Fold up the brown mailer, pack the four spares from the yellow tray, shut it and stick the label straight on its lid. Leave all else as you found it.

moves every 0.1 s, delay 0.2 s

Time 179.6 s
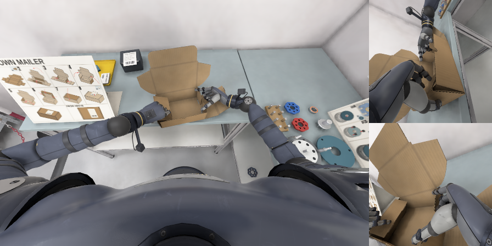C563 R521631350408533481478496597073t520487623i518607624m506544574r490540566l479540559e600614263 L475634329502586550408521468030t516485624i515424625m506456570r490460562l479460556e378586267 E498564

Rt495508502i497492502 L500502503t500494500m500500497r500499498l501499498e501499505
Ri496495501m500500497r500500497l500500497 Li501505500m500500497r500499498l500499498
Rt492501500i495499500m500500497r500500497 Li500502500m500499498
Rt491498499i495501499m500500497l500500498 Li500500501m500500501r500499500
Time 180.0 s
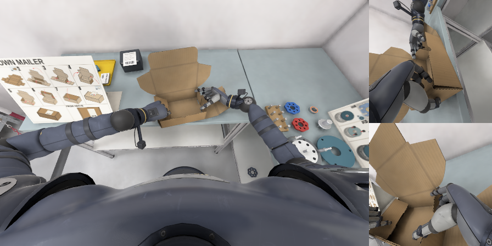C563 R521632350408533481478495597062t524495625i521599626m506544571r491540564l479540558e600615262 L474634329497588547406514468024t516482624i515430625m506456567r490459559l479459554e379585271 E498564

Rt491504501i495495501r499501498l500501498 Lt501498500i500499500m500500502r500500502l501501501
Rt490505501i494494501m500500497r499501498l500501498 Lt500498500i500499500m500500503r500500503l501501502
Rr500501498l500501498 Lt500499500i500499500m500500503r500500503l501501503
Rm500501498r500501498l500501498 Li500499500m500500503r500500503
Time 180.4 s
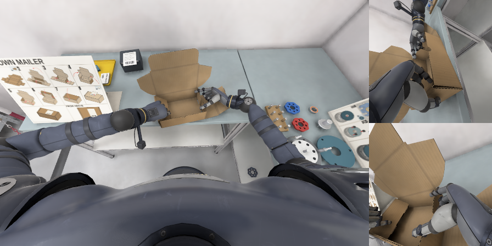C563 R521632350408533481478495597058t526497626i521596627m507544568r490540561l478540555e600615262 L474634329497588547406514468023t516481624i515430625m506456567r490459560l479460554e379585271 E498564

R499513499t490504500m500501498r500501498 Lm500500503l500500502
Lt499499500i500499500
R500514498 Lm500500502r500500501l500500501
Ll500500501
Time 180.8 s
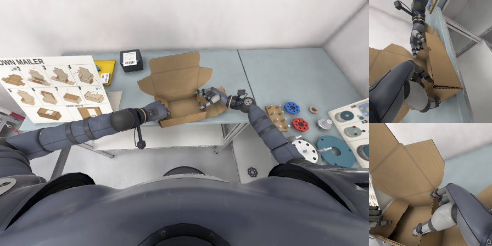C563 R521632350408533481478495597054t526500626i521594627m507545565r490541558l478541553e600615262 L474634329497588547406514468024t516482625i515428625m506456571r490459563l479460557e379585271 E498564

Lt499499500r500501501
Lm500500501
hold
Lr500500501
Ll500500501
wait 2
L501502503498501503500
L501503504497501506500t500497500m500500502r500500501l500501501
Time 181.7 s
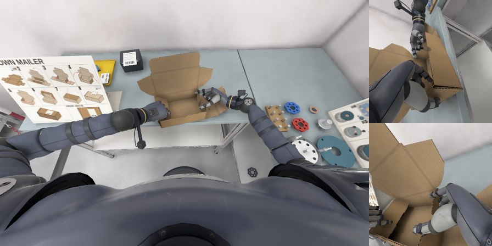C563 R521632349407533481478495597053t526502626i521595627m507545565r490541558l478541553e600615262 L474634329497588547406514468025t515482625i515428625m506456572r490460565l478460559e379585271 E498564

L500504504495502511500t501492499i501506499m500500501r499500500l501500500
L500505504493502515500t500487498i501511498m500500497r500500497l501500497
L500505504493502515500t501486497i502514497l501500497
L500504503494502512500l501500497
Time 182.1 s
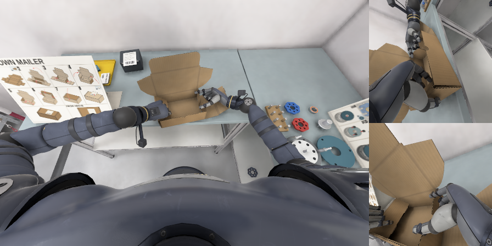C563 R521632350408533481478495597053t526502626i521595627m507545565r490541558l478541553e600615262 L474635329487589543405501469021t516479624i515429625m506457573r490460565l479461559e383584278 E498564

L501503503497501507500i501507498m500500497r500500497l500500498
Lt499492499i500504500m500500497l500500498
Lt499494499i499502500m500500497r500500497l500500498
L501501503499500500500t499495499i499500500m500500497r500500497l500499498
